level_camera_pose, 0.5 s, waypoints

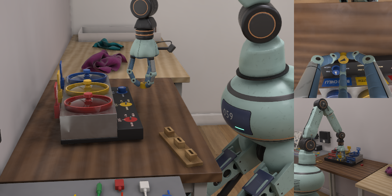R -7 375 1282, 0 100 0, -43 0 -90, 22, tips 0 -17 146, 16 10 146, -18 10 146. Base. Camera 456, 0 32 95, 100 0 0
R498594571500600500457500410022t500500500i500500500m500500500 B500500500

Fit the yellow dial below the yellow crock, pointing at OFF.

R489594553500600499535499406007t500512495i485491492m516491492
